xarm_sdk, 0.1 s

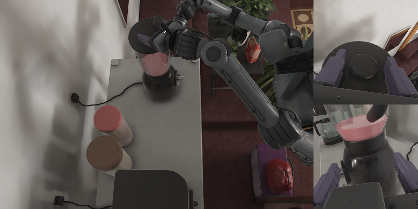R 548 -244 1617, 47 88 -11, 88 -47 0, 94. L 592 -144 1897, 60 -67 -43, -74 -67 0, 66. Base. Camera 502 466 2688, 9 -39 -92, -99 6 -13
right.set_servo_cartesian([548.5, -244.0, 1616.9, -179.4, -84.0, 61.3])
right.set_gripper_position(850)
left.set_servo_cartesian([591.5, -143.7, 1896.8, 179.6, -64.6, -47.8])
left.set_gripper_position(601)
base.move(0.0, 0.0, 0.0)

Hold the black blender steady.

right.set_servo_cartesian([548.5, -243.8, 1616.8, -179.4, -84.0, 61.2])
left.set_servo_cartesian([569.3, -119.4, 1912.9, 181.7, -69.5, -50.2])
base.move(0.0, 0.1, 0.0)
